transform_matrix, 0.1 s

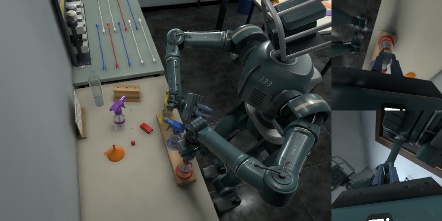R 330 71 348, -34 80 49, 40 59 -70, 14. L 417 151 187, 0 -1 -100, 99 17 0, 20. Base. Camera 678 589 1087, -20 -60 -78, -96 27 4
right matrix: 0.851 0.398 -0.342 0.330 0.046 0.593 0.804 0.071 0.523 -0.700 0.487 0.348; gripper: 0.014
left matrix: -0.167 0.986 0.005 0.417 0.986 0.167 -0.008 0.151 -0.008 0.003 -1.000 0.187; gripper: 0.020
base: 0.000 0.000 0.000

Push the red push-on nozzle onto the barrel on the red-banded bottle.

right matrix: 0.742 0.506 -0.441 0.332 0.104 0.562 0.821 0.074 0.662 -0.655 0.364 0.333
left matrix: -0.167 0.986 0.005 0.417 0.986 0.167 -0.002 0.151 -0.003 0.004 -1.000 0.186; gripper: 0.001
